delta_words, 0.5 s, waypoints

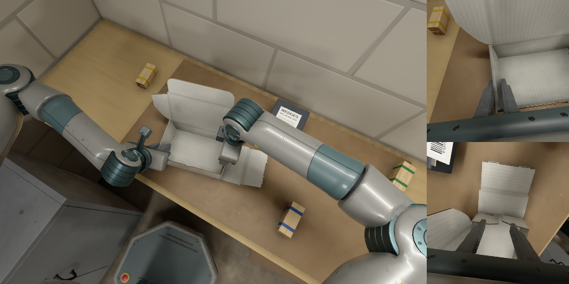R 32 676 224, -10 99 4, -28 1 -96, 59. L -180 715 260, 15 85 51, 96 -1 -28, 16. Base. Camera 764, -1 93 36, 100 1 0

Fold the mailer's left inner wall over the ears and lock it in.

R right 1 down 13 near 2 tipnear 1 open 2 L left 2 away 2 tipaway 0 close 11 B500500500
